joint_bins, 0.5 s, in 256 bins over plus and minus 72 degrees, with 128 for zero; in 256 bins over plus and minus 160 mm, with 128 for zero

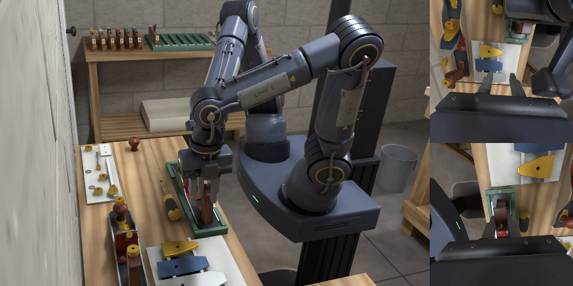R joints -52 47 -3 92 -13 58 -32, 351 123 970, -1 -1 -100, 100 1 -1, 24. L joints -20 11 -19 106 -18 65 -80, 402 250 1040, 0 0 -100, -100 0 0, 37. Torso joints 527. Base. Camera 651 1018 1612, -29 -83 -47, -95 30 6

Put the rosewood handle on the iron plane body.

128 128 128 128 128 128 128 88 128 128 128 128 128 128 128 85 128 128 128 128
